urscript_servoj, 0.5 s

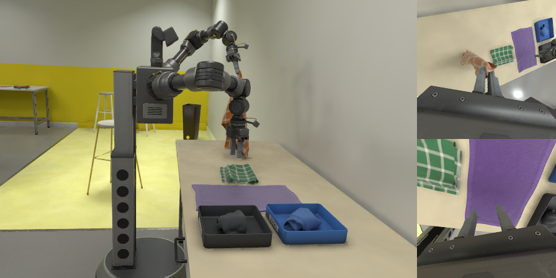R joints 117 65 -123 125 -77 5 -52, 399 -422 1003, 0 1 -100, 34 -94 -1, 43. L joints 140 31 -105 97 -68 40 -42, 518 152 1342, 21 -37 -91, -53 -82 21, 7. Torso joints 781. Base. Camera 56 -1819 1385, 15 96 -22, 99 -14 5
servoj([2.0483, 1.1296, -2.1427, 2.1805, -1.3441, 0.0897, -0.9120]) # right
rq_move(155) # right
servoj([2.4518, 0.5480, -1.8239, 1.6964, -1.1877, 0.6934, -0.7345]) # left
rq_move(238) # left
set_torso([0.781])
set_base([0.000, 0.000, 0.0000])

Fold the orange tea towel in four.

rq_move(243) # left
